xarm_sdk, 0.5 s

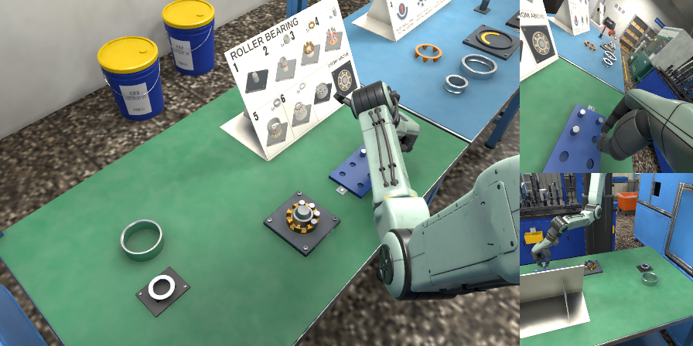R 458 -418 64, 1 0 -100, -12 -99 0, 1, tips 19 41 149, 21 69 150, 8 53 86, -13 49 77. Camera 108 288 818, 50 -43 -76, -64 -77 1
arm.set_servo_cartesian([458.5, -417.6, 64.3, 180.0, -0.3, -6.6])
arm.set_gripper_position(10)
arm.move_thumb(19.2, 40.6, 148.7)
arm.move_index(21.4, 69.5, 150.4)
arm.move_middle(8.2, 52.6, 86.1)
arm.move_ring(-13.3, 48.6, 76.5)

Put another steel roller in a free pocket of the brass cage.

arm.set_servo_cartesian([471.9, -322.9, 90.9, 180.0, -0.3, 3.3])
arm.set_gripper_position(0)
arm.move_thumb(20.4, 51.1, 146.0)
arm.move_index(23.2, 58.7, 147.2)
arm.move_middle(8.2, 52.7, 78.7)
arm.move_ring(-13.3, 49.6, 70.9)
